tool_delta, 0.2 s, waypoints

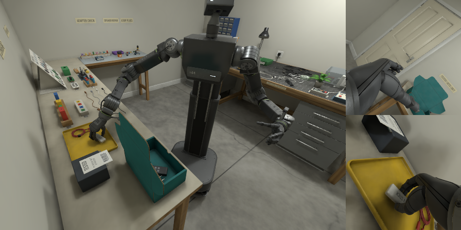R -376 603 638, -17 98 6, -58 -5 -82, 25, tips 13 19 104, 20 56 106, 6 57 105, -8 34 53, -17 33 48. L 425 434 539, -99 -11 -6, -5 -4 100, 81, tips 13 10 103, 18 -89 104, 3 -89 105, -11 -90 102, -24 -88 86. Base. Camera 627, 3 57 82, 100 -4 0

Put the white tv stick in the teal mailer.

R502497455498499497485t502515497i499490497m500493498r500500498l501500498 L500500500500500500500 B500500500
